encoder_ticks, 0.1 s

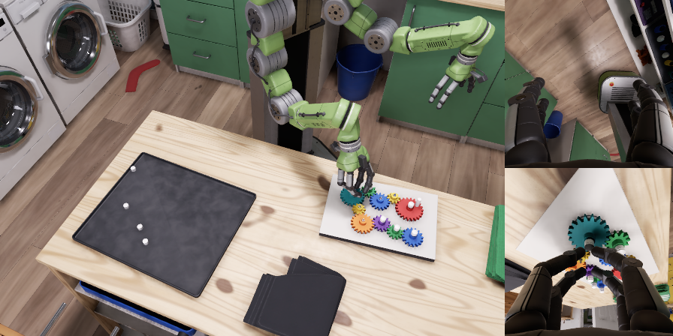R joints -3 -7 34 102 130 135 40, 528 -176 80, 39 2 -92, -5 100 0, 8, tips 18 -12 146, 18 12 146, -18 11 146, -18 -12 147. L joints 26 -34 89 63 71 -161 136, 397 350 97, 0 0 -100, 0 -100 0, 126, tips 18 74 147, 18 -74 147, -18 -74 147, -18 74 147. Torso joints 641. Base. Camera 1037 -808 1148, -55 30 -78, 52 85 -4
2018,1971,2433,3207,3528,3579,2498,8,18,-12,146,18,12,146,-18,11,146,-18,-12,147,2341,1656,3062,2760,2859,219,3590,126,18,74,147,18,-74,147,-18,-74,147,-18,74,147,641,0,0,2048

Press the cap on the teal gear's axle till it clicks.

2018,1972,2419,3210,3542,3559,2512,0,18,-8,147,18,7,146,-18,6,146,-18,-7,147,2340,1657,3062,2760,2858,219,3590,126,18,74,147,18,-74,147,-18,-74,147,-18,74,147,641,0,0,2048
